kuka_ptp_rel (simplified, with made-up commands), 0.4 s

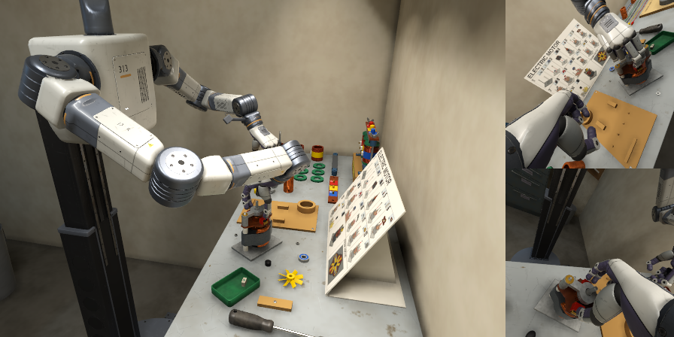R joints 59 10 -74 66 98 -90 -95, 463 25 131, -5 1 -100, -84 54 5, 56, tips 15 11 124, 24 82 126, 6 82 125, -10 40 66, -22 40 59. L joints 5 60 -22 126 48 -60 14, 437 249 178, 0 0 -100, -87 50 0, 10, tips 17 -29 106, 17 -65 108, 6 -44 74, -10 -40 66, -22 -39 59. Torso joints 905. Base. Camera 668 -846 644, -22 89 -39, 97 24 -1

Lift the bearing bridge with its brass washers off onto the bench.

R: GRIP(41.6)
R: SET_thumb({thumb_x -0.1, thumb_y 7.0, thumb_z 0.0})
R: SET_index({index_x 0.0, index_y -8.5, index_z 0.0})
R: SET_middle({middle_x 0.0, middle_y -8.0, middle_z -0.2})
L: GRIP(10.6)
